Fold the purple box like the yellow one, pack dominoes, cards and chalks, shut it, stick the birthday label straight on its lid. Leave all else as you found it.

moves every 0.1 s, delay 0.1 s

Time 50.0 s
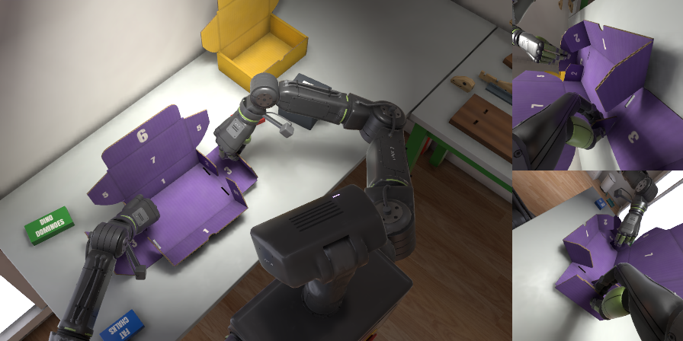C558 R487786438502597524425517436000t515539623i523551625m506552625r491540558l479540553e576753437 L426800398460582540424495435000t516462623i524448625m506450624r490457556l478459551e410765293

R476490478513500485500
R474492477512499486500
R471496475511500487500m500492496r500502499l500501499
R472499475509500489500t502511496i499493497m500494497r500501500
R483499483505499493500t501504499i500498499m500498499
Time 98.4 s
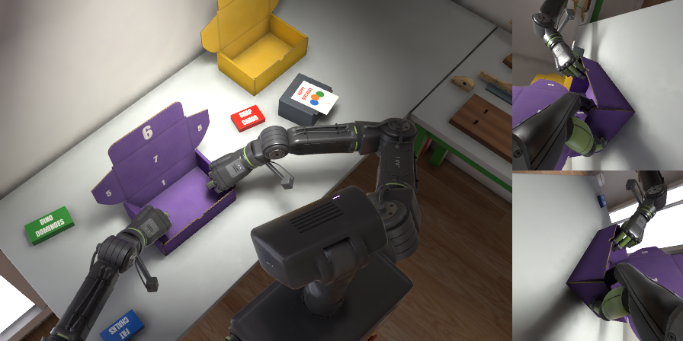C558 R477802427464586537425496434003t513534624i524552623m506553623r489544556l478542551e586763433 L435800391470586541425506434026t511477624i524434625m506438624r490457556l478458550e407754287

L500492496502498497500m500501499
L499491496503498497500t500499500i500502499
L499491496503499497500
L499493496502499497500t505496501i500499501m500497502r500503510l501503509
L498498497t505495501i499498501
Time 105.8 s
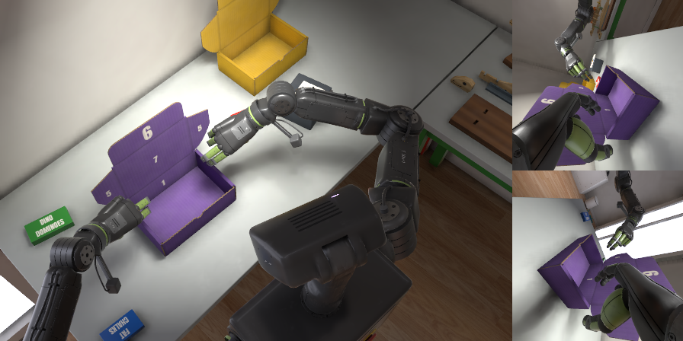C558 R479776436451584524438486423068t515506624i524589625m506588625r490542565l478539559e587755435 L424775387484582554419520445068t515494624i524412626m506412625r490459564l478461560e406746276

R504475526496481511500 L475475497509518497500
R502476526496481511500 L475476498510517497500
R495480527496482511500 L475481505510517497500
R487486526497483510500 L477487514509516498500
R481493520498489506500 L483493520505511499500
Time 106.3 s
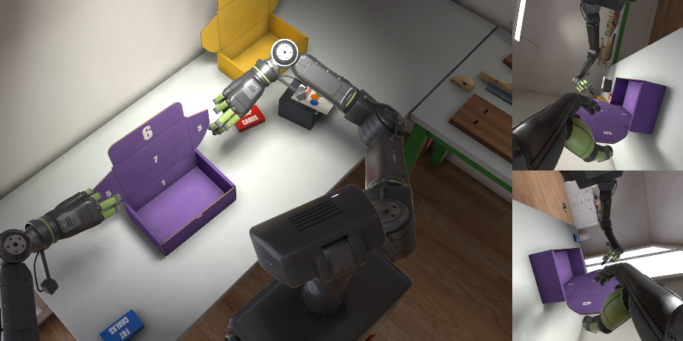C558 R479763450431572496472469409069t515505624i524589625m506589625r490541566l479539560e574756437 L411763387509571569408532478069t515495624i524412626m506411625r490459566l478461560e406750283

R480497513499495502500 L489497520502505500500
R488499506 L495498511
R497499501501500500500
hold
hold
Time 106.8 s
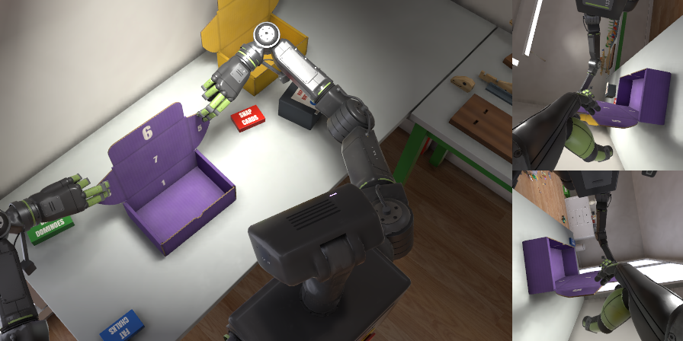C558 R471761457428568486485465407069t515505624i524589625m506589625r490541566l479539560e558753438 L406761395517568572407534490069t515495624i524412626m506411625r490459566l478461560e406750297

L500500500
hold
R501500499
hold
hold
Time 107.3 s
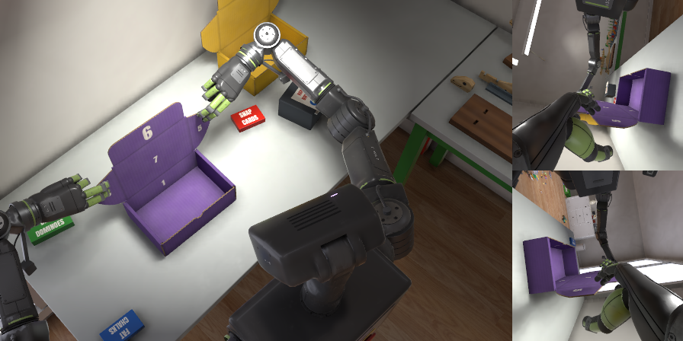C558 R471762457428568487485466407069t515505624i524589625m506589625r490541566l479539560e559753437 L406761395517568572407534489069t515495624i524412626m506411625r490459566l478461560e406750297

hold
R488499485500501500500 L513499513500499500500e501499506
R477499472500503500500 L525499525500498500500e502500511
R479499473500508500500 L526499523500493500500e501502503
R488499481500514500500 L519500513500487500500e499502488
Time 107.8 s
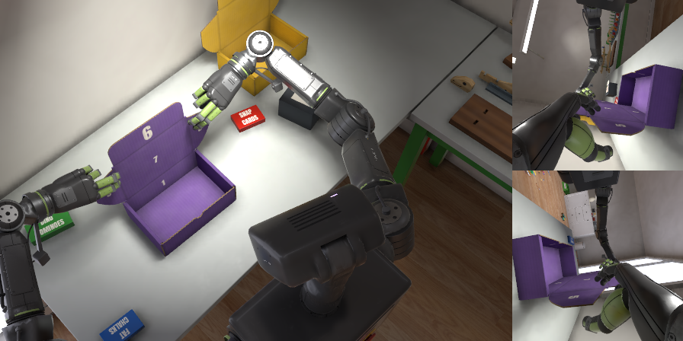C558 R465762450427568489481466408069t515505624i524589625m506589625r490541566l479539560e559755437 L412761402515568572407534487069t515495624i524412626m506411625r490459566l478461560e407750299

R496498486500518499500e529505500 L513499503499482500500
R501498489499520498500 L510498497498479499500
R503498490498521497500 L509498496497478498500
R503499490497522497500t501501501 L509499496496478498500
R503499489497522496500 L511498497495478497500t501499500
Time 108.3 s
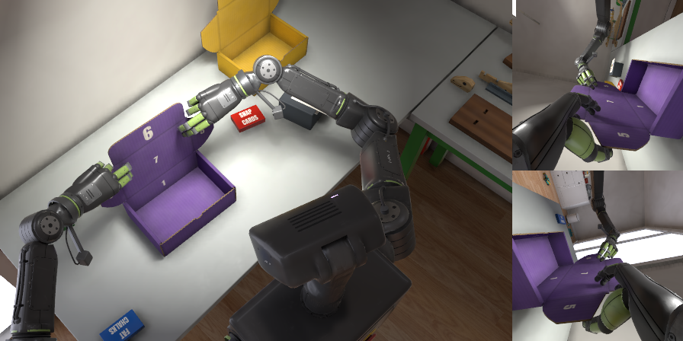C558 R464761444431571514449466421070t514504624i524589625m506589625r490541566l479539560e573757437 L417761403490571570418534454070t514496624i524412626m507411625r490459566l478461560e406748289

R502499488496521496500m500500501 L512498498496478497500t502499500m500500501
R500498487496520497500 L512498499496479497500
R498498486496519497500t503502500e505492501 L513498501497481496500m499499501e499489504
R496498486496520498500e498489502 L513498503498480496500e499502511
R493499485497521499500 L514498506499478497500t502498500
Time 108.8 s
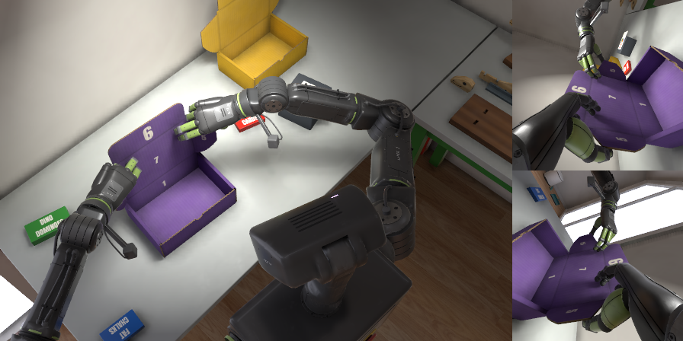C558 R464761439445577533421467448069t514504624i524589625m507588625r490541566l479539560e581752437 L423761402471577557443534425069t514496624i524412626m506412626r490459566l478461560e405738285

R490498485498516500500 L513497509500483498500
R488498486m499502500 L513497512t503498501m500498500
R487498487 L513499513
R487499487m500501500 L514499512500499500500
R490499490t502504501 L510499508t502499501
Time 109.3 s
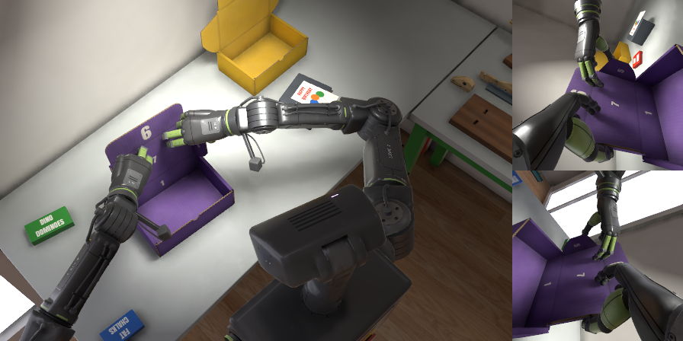C558 R458761432452578541413466463071t515502624i524589625m506589626r490541566l479539560e574751438 L430760408463578551458535416071t515497625i524412626m506411626r490459566l478461560e405741295

Lt501495500i500502500m500502499r500500499l501500499
R507492504t502505501m500499500 L495493493t500495500r500500497l501500498
R519483512t502506500 L487483482m500501500l501500497
R524471512 L487471477t500499500i500498500m500498501r500500502l500500501
R522464505t501501500 L493464478r500500502
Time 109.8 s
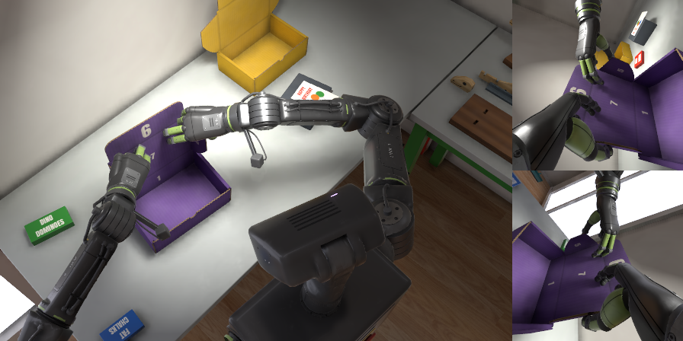C558 R461756433452578541413466464067t516506625i524589625m506589626r490541566l479539560e574749438 L428756405462578550459535416066t515494625i524413626m506413625r490460563l479461557e405739294

R514471501t499502500i500498500m500498499l500500499 L498472486t500501500m500499500r500500502
R505488500t499498500i499500500m500500499l501500500 L500488494
Rm500501500l501500500 L499498499
Ri500501500l500500501
Rt499499500
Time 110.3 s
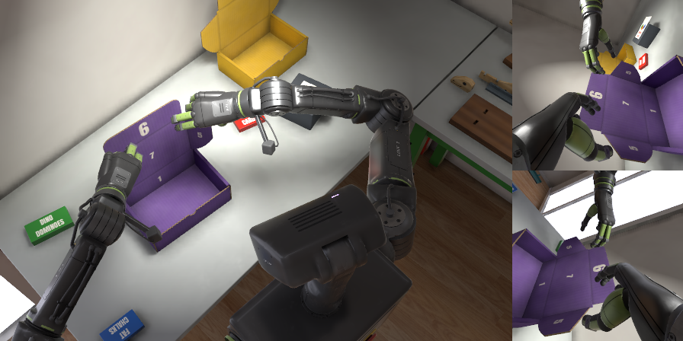C558 R466747434452578541413466464068t516506625i523589625m506589625r490541566l479539559e578744438 L427747400462578550459535416069t515495625i524411626m506411625r490460566l479461560e405734289

hold
hold
R502498498 L502498498
hold
R501498499 L501498498
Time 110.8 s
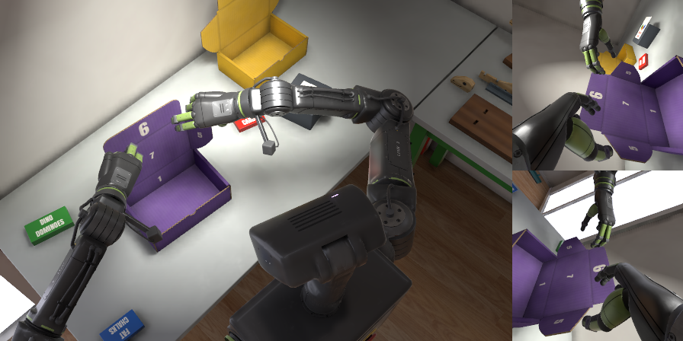C558 R466747434452578541413466464069t515505625i524589625m506589625r490541566l478539560e579744438 L427746400462578551459535416069t515495625i524411626m506411625r490460566l479461560e405734289

hold
hold
R511499518500501500500t500494500i500505500m500505500 L482499485500499500500t500505500i500495500m500495500
R522499538498504500500i500506500m500506500 L463499471499498499500e503498460
R526498545493512499500i500504500 L453499470497492494500e504496465
R526497545488521498500 L450498478495486490500m500499500
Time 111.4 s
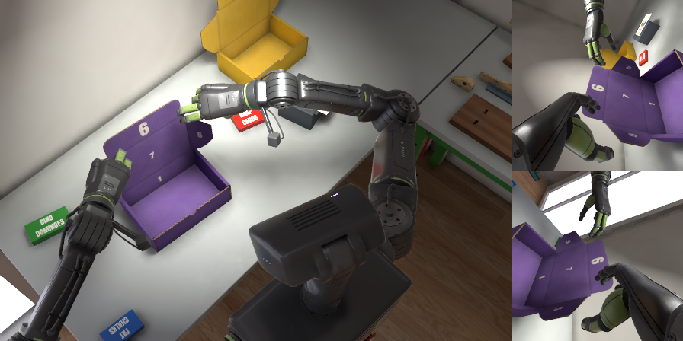C558 R471747442453578541412465466077t515501625i524593625m506593625r490541566l478539560e584744437 L419746393462578549460534415076t515499625i524407626m506407625r490460566l479461560e405734280

R525498546486525497500 L447498492494483488500
R524498547486526497500 L446498505493483488500
R524498547486526497500e503491500 L446498513493483488500
R525499546486526497500 L446498515494483488500
R524505544487526497500 L447501515494482488500
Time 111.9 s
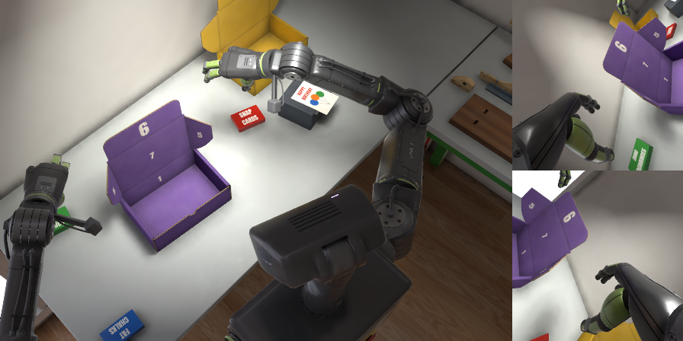C558 R485747467474590535407467516080t515499625i524594625m506595625r490541566l478539560e589741436 L391746390469590530494529405079t515500625i524407626m506406625r490460566l479461560e405732281

R521514540487525497500 L449507515494482489500e501491541
R515529528487525497500 L461524512493483489500e503497533
R508542516486526497500 L475540508494483489500e502506526
R502550507486526497500 L487551504494482489500
R499551502487524497500 L495553502494483489500
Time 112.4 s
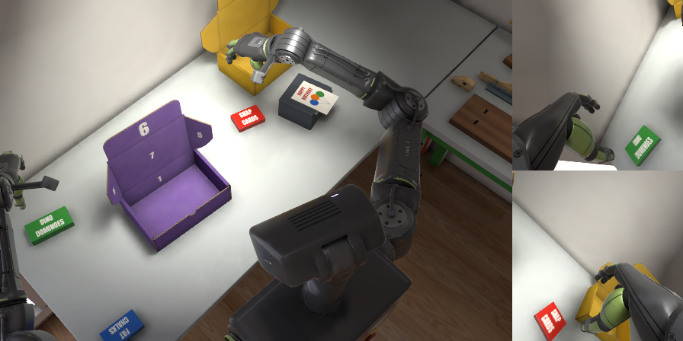C558 R495760485493598517426483565080t515499625i524594625m506595625r490541566l478539560e585741437 L368757396485598510530514406079t515500625i524406626m506406625r490460566l479461560e406731299

R499551500489521497500 L499555500495485490500
R500550500491518498500 L499554500496488493500
R500545499495510499500 L500547499498494496500
R500536499e499511498 L501537499e500512503
R501519499 L501521499e500506503
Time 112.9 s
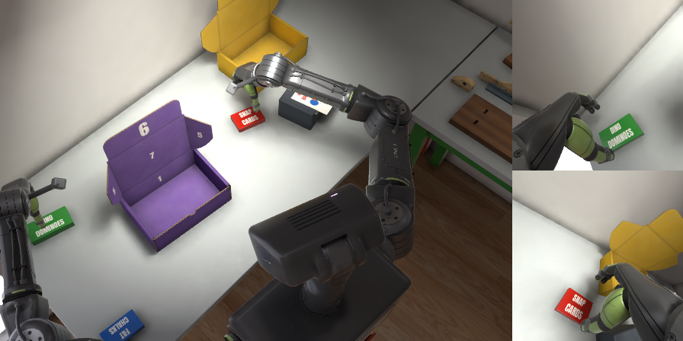C558 R495788485500600500452500588080t515499625i524594625m506595625r490541566l478539560e579750437 L367786397500600500553500415079t515500625i524406626m506406625r490460566l479461560e407741305

R501505499
L501499499
R500498499500500500500
hold
hold
R500499500
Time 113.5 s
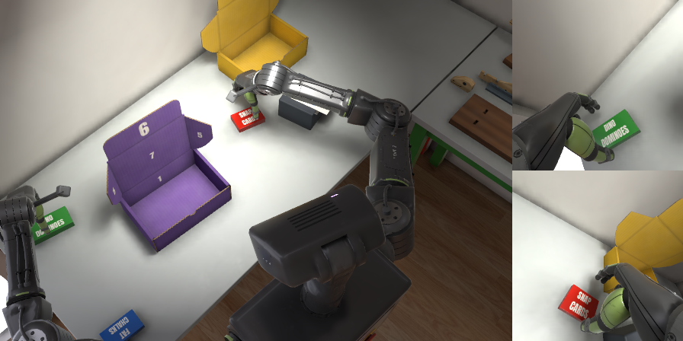C558 R495793485500600500452500588080t515499625i524594625m506595625r490541566l478539560e580751437 L367792397500600500553500415079t515500625i524406626m506406625r490460566l479461560e407742305

R500498500 L500498500
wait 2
R500499499
hold
L501505500t500499500i500501500m500501500
L502517500t501494501i500503501m500504500r500500499l500500499
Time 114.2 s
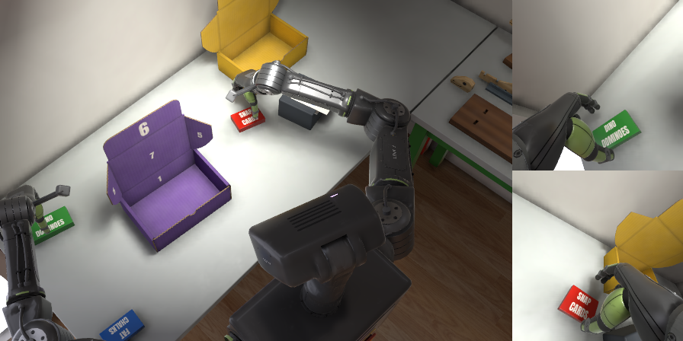C558 R495793485500600500452500588080t515499625i524594625m506595625r490541566l478539560e579751437 L367792397500600500553500415079t515500625i524407626m506406625r490460566l479461560e407742305

L502525500t500499500i500501500m500501500r499500500l500500499
L501527499t500495500i500503500m500503500r500500499
L501523499t500502500i500498500m500501500r500500501l500500501
L501518499t500496500i500501500m500503500r500500499l500500499
L501511499t500503500i500499500m500498500r500500501l501500500
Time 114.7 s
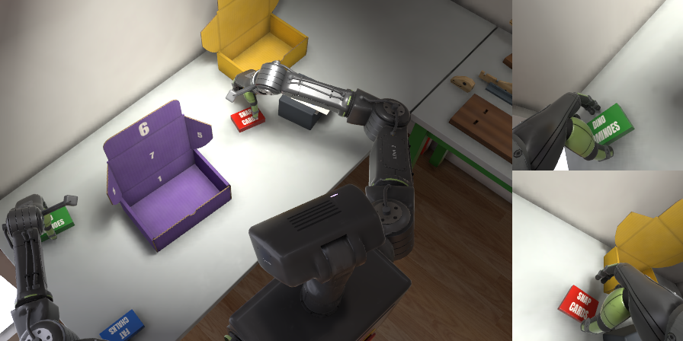C558 R495793485500600500452500588080t515499625i524594625m506595625r490541566l478539560e579751437 L367805397500600500553500415073t515497625i524408626m506410625r490460566l478461559e408748306

Lt500502499
hold
Lm500498500
Lt500495500i500503500m500505500
hold
Lt500495500m500505500
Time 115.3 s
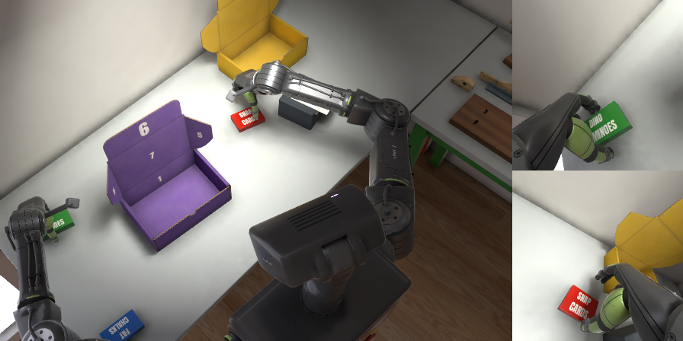C558 R495793485500600500452500588080t515499625i524594625m506595625r490541566l478539560e579751437 L367807397500600500553500415071t515496624i524410626m506411625r490460566l479461559e408749306

Lt500495500i500503499m500505500
Lt500496500m500505500
Lt500496500i500504500m500505500
Lt500496500i500506500m500505500
Lt500496500m500505500
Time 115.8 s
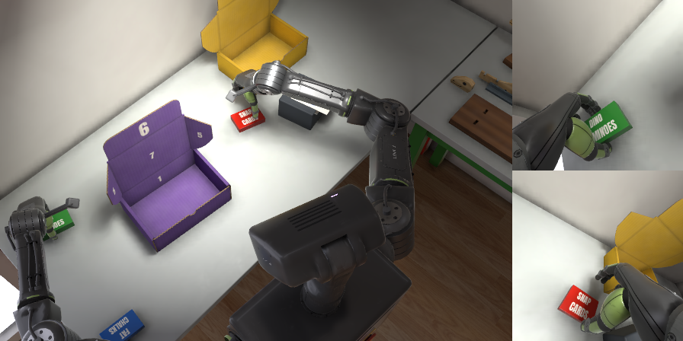C558 R495793485500600500452500588080t515499625i524594625m506595625r490541566l478539560e579751437 L367807397500600500553500415060t515490624i524414625m506417625r490460566l479461559e408749306

Lt500496500i500505500m500505500
Lt500501500i500505500m501500500
Li500505500
Lt500496500i500501500m500502500
Lt501490499i500501500m499504499r500500498l500500499
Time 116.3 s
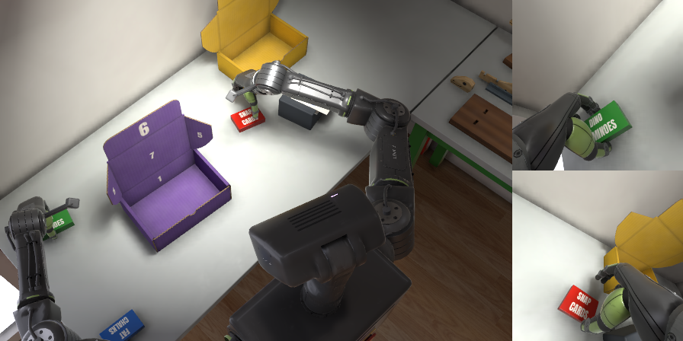C558 R495793485500600500452500588080t515499625i524594625m506595625r490541566l478539560e579751437 L367807397500600500553500415054t515489624i524421625m507420625r490460566l479461559e408749306

Lt501485499i499503500m499506499r500500497l500500497
Li499506500m500506499r500500497
Lt501486498i499507499m500508498r500500497l501499497
Lr500500497
Lr500500497l501499498
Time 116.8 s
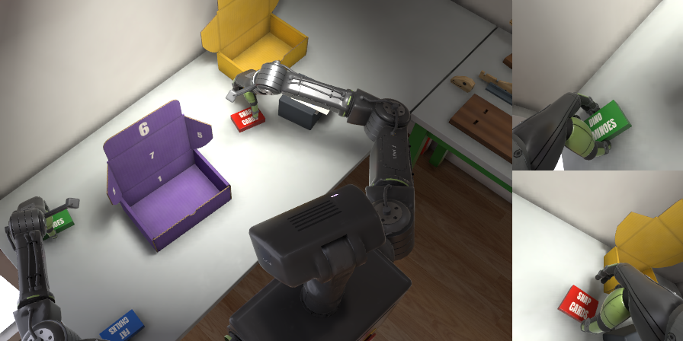C558 R495793485500600500452500588080t515499625i524594625m506595625r490541566l478539560e579751437 L367807397500600500553500415050t515486624i523421625m506421625r490460561l479460555e408749306

Lm500507499r500500497l500500498
L500496499
L500490499t500487499r500499497l500500498
L500480500
L500471500
L500461499r499499499l500499499
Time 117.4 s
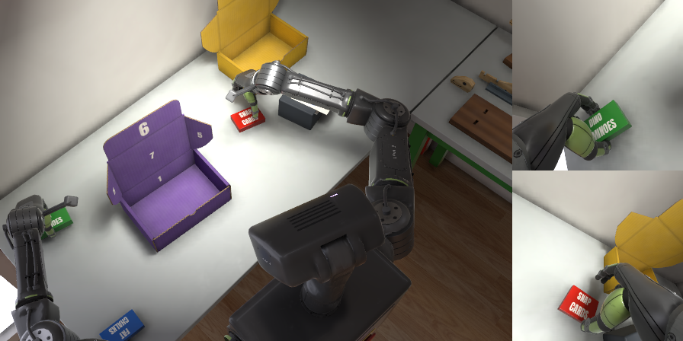C558 R495793485500600500452500588080t515499625i524594625m506595625r490541566l478539560e579751437 L367803397500600500553500415051t515487624i523421625m506421625r490459557l479460552e408748306

L501453498e497477501
L507451496
L518456492499499500500r500498499l500499499
L531469487499498500500
L540485482500498500500
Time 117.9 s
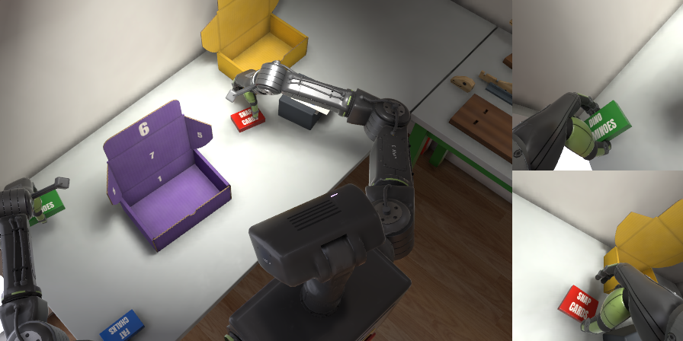C558 R495793485500600500452500588080t515499625i524594625m506595625r490541566l478539560e579751437 L371781396500600500553500415051t515487624i523421625m506421625r490458556l478459551e406738303

L545496476500498500500
L545500472500498500500e498498469
L543500470500498500500e499498470
L542499468500498499500e501498472
L542500468500498499500e501500475
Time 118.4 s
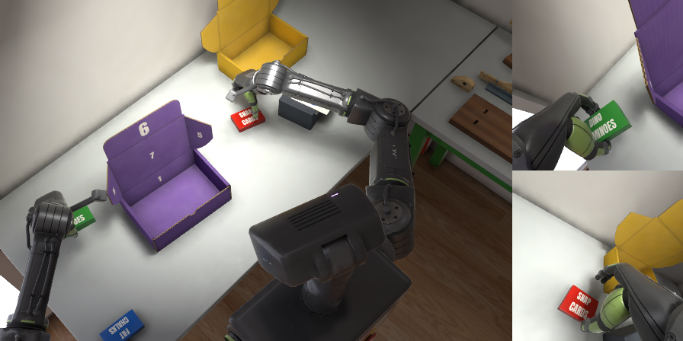C558 R495793485500600500452500588080t515499625i524594625m506595625r490541566l478539560e579751437 L396777382499600501557501418051t515487624i523421625m506421625r490457556l478458550e405735283

L542500469499498499500e502500477
L544499477499498499500e501499490
L547499491500497500500e499498508
L544499511500498500500e498497532
L538500529499498499500e498498550
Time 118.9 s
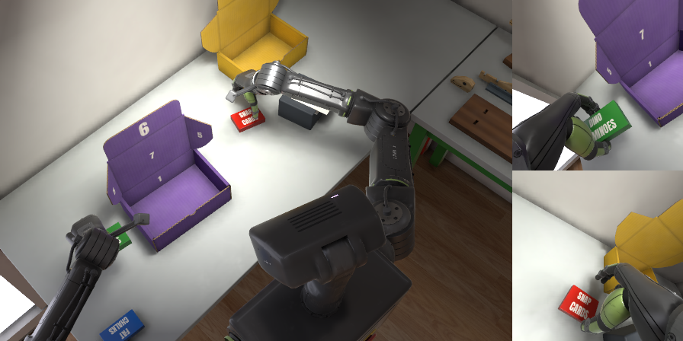C558 R495793485500600500452500588080t515499625i524594625m506595625r490541566l478539560e579751437 L417777371499600501560501420051t515487624i523421625m506421625r490457556l478458550e405735279

L533499540499498499500e502498560
L530499543500498500500e506498559
L529499543500498500500e510498556
L529498542500498500500e515497555
L529498542e519499553
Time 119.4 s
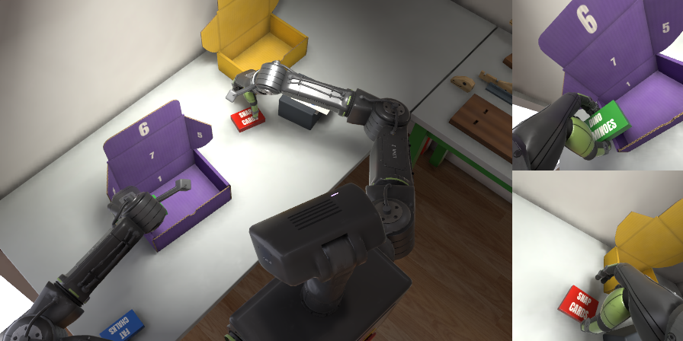C558 R495793486500600500452500588080t515499625i524594625m506595625r490541566l478539560e579751437 L435777391500600500563499423051t515487625i523421625m506421625r490457556l478458550e407734308

L528498542501499500500e522499549
L524504536e520502539
L517513524e515507526
L509515512
hold
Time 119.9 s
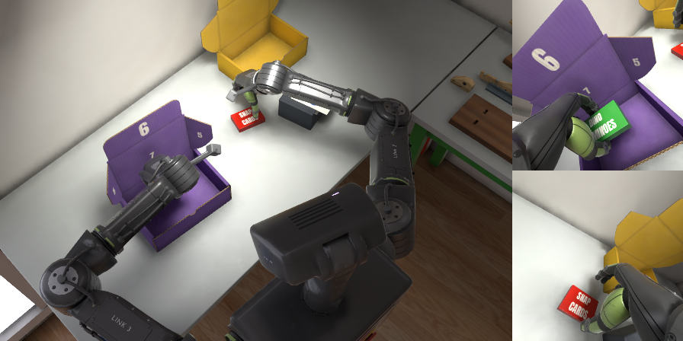C558 R495793486500600500452500588080t515499625i524594625m506595625r490541566l478539560e579751437 L448780411500600499565499424051t515487625i523421625m506421625r490457556l478458550e418734331

hold
hold
L500499499
L500508499
L501523500
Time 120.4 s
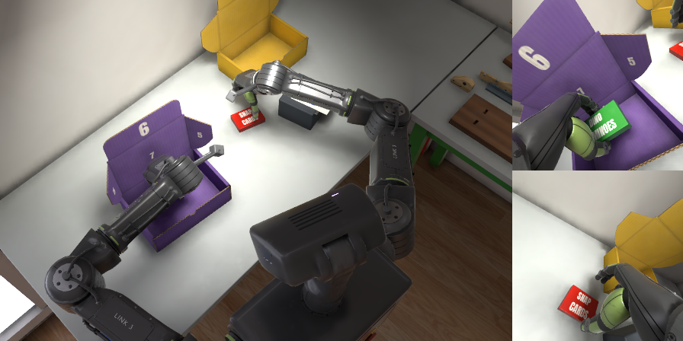C558 R495793485500600500452500588080t515499625i524594625m506595625r490541566l478539560e579751437 L449782413500600500565500424051t515487625i523421625m506421625r490457556l478458550e418736332

L501534500
L500538500
L500535499e502518500
L500530499e502515500
L500522499e503511502
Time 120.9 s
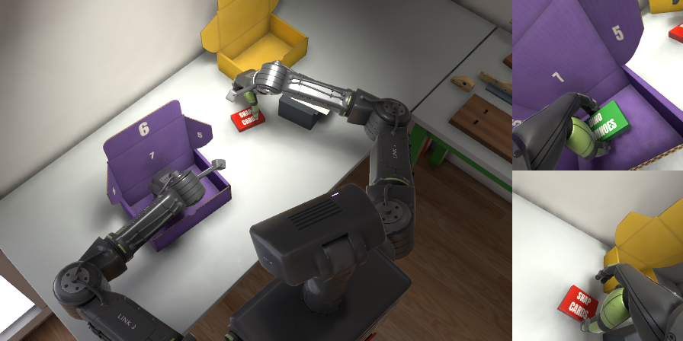C558 R495793486500600500452500588080t515499625i524594625m506595625r490541566l478539560e579751437 L449799413500600500565499424051t515487625i523421625m506421625r490457556l478458550e419745333

L500513498
L500504499t500493500i500503500m500503500
Lt500499500i500501500m500501500
Lt500502500i500498500m500498500
Lt500504500i500496500m500496500
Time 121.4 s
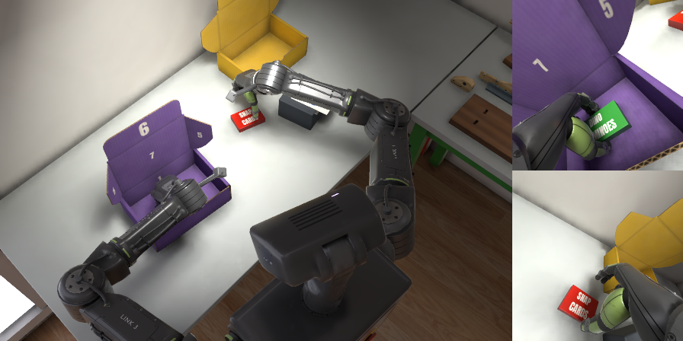C558 R495793485500600500452500588080t515499625i524594625m506595625r490541566l478539560e579751437 L449806413500600500565500424052t515487625i524421625m506421626r490457556l478458550e420748333

Lt500510500i500489500m500489500r500501502l500501501
Lt500511500i500489500m500489500r500504504l501502505
Lt500507500r500501505l500501504
Lr500501503l501502504
Lr500499504l501501504
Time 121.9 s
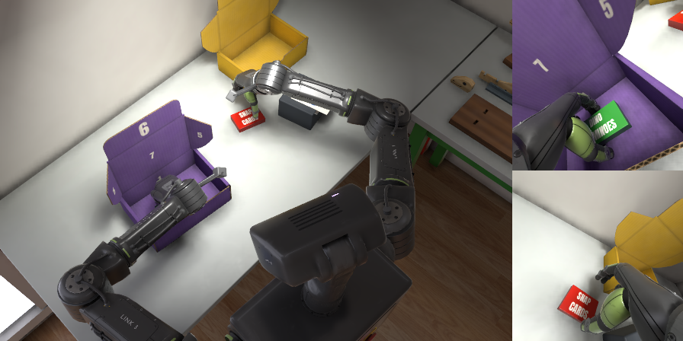C558 R495793486500600500452500588080t515499625i524594625m506595625r490541566l478539560e579751437 L449806413500600500565500424075t515499625i524409625m506409625r490459560l478460554e420748333

Lt500499500l501501504
Lr500500503
Lr500500502
Ll500500501
L500495498r500501501
L500488498r500501501
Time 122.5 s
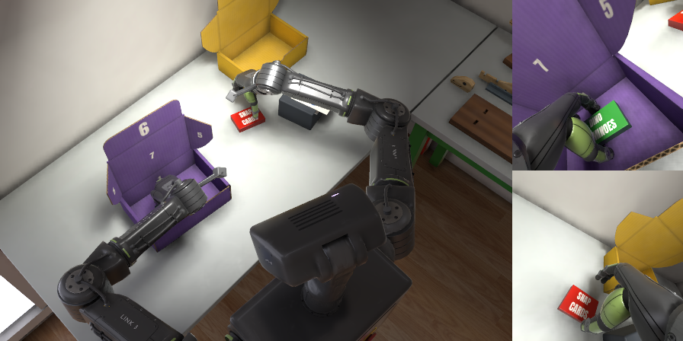C558 R495793485500600500452500588080t515499625i524594625m506595625r490541566l478539560e579751437 L449806413500600500565500424076t515499625i524408625m506408625r490459565l479461559e420748333

L500476499
L500463499
L500455499e498474501
L500453499
L500450499500500501500
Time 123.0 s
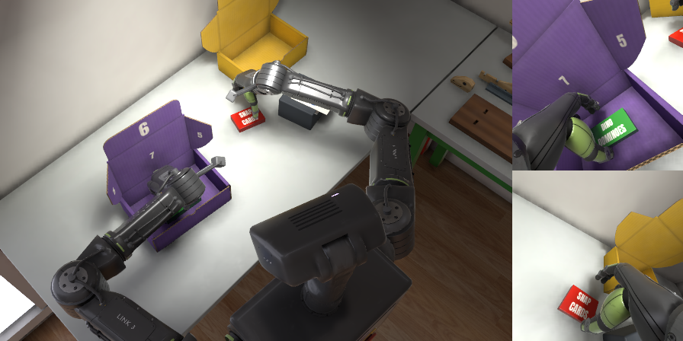C558 R495793485500600500452500588080t515499625i524594625m506595625r490541566l478539560e579751437 L449789413500600500565500424076t515499625i524408625m506408625r490460566l479461560e418738333

L500448498500502501500
L499449492501506503500
L496454481503511505500e490475480
L493466468504515507500
L489482456504517507500
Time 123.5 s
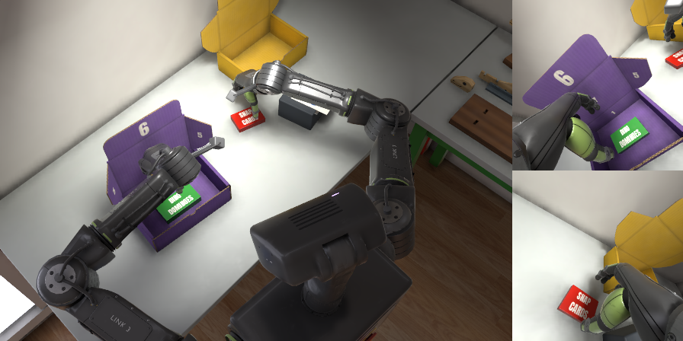C558 R495793486500600500452500588080t515499625i524594625m506595625r490541566l478539560e579751437 L449765410496600502557504418076t515499625i524408625m506408625r490460566l479461560e416727329

L488495449503517507500
L487499447503516507500
L483500449503516507500
L475501453503516507500
L466500460503516506500e500511421
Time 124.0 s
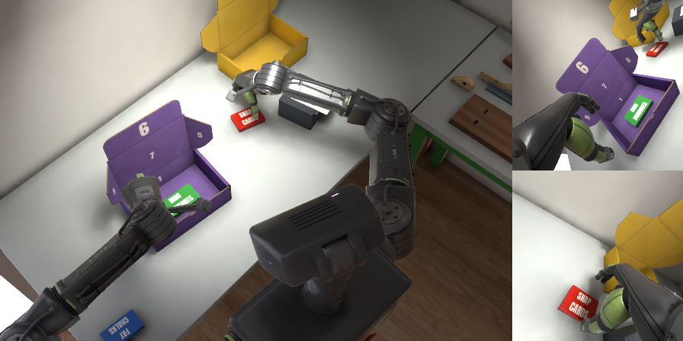C558 R495793485500600500452500588080t515499625i524594625m506595625r490541566l478539560e579751437 L440760382483597514525518405076t515499625i524408625m506408625r490460566l479461560e405730289

L458500470503517506500e508509427
L453500477503516507500e512510437
L451501481503514506500e514509450
L456500484503511504500e513505465
L465499488e509501479
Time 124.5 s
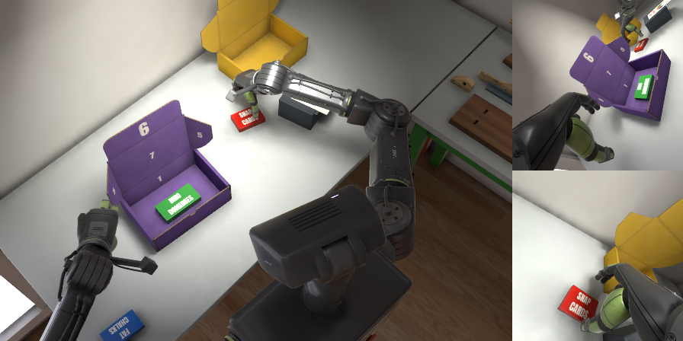C558 R495793485500600500452500588080t515499625i524594625m506595625r490541566l478539560e579751437 L416761368477594526495526403076t515499625i524408625m506408625r490460566l479461560e411734258

L479499493500501501500
L492499497
hold
hold
hold
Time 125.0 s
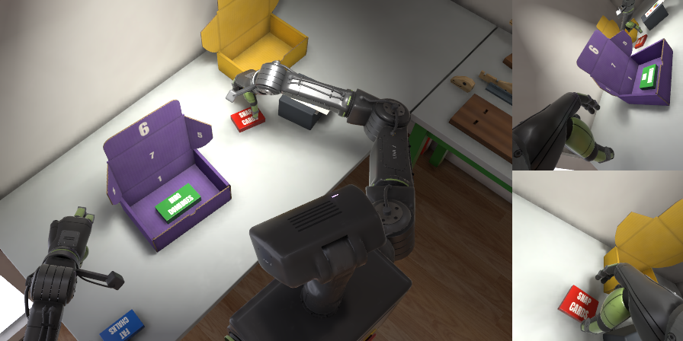C558 R495793485500600500452500588080t515499625i524594625m506595625r490541566l478539560e579751437 L408761366477593527492526404076t515499625i524408625m506408625r490460566l479461560e412734255

hold
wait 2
R502511498
R503522497
R503528497500499500500
R502526498
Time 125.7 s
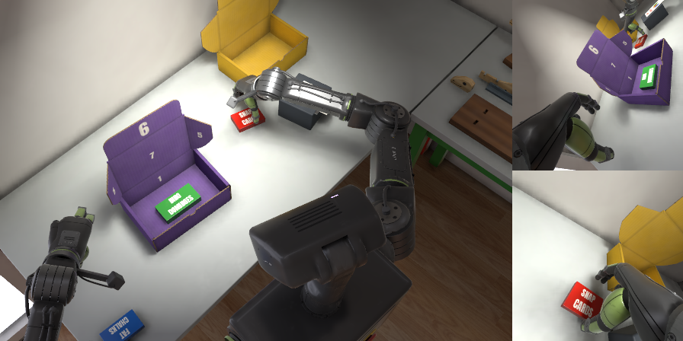C558 R496799485500600500452500588080t515499625i524594625m506595625r490541566l478539560e580753437 L408761366477593527492526404076t515499625i524408625m506408625r490460566l479461560e412734255

R502521498
R501515498
R500507499 L501499499
R500501500
hold
